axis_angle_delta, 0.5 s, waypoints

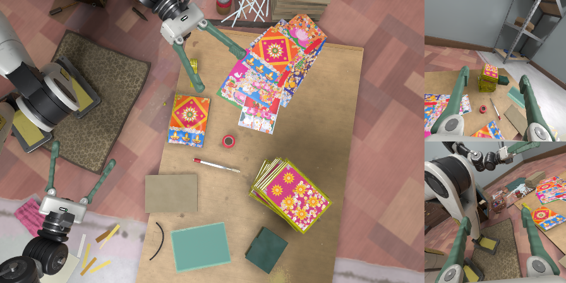R 326 78 314, -61 78 -14, 77 53 -36, 124. L 377 469 394, 98 7 -17, 11 -97 22, 124. Camera 583 293 1138, -11 8 -99, 60 80 0

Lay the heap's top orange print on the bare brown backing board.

right position: -0.1 0.1 -0.9; rotation: -0.11 -0.56 -0.82 0.1
left position: 0.0 0.0 -0.9
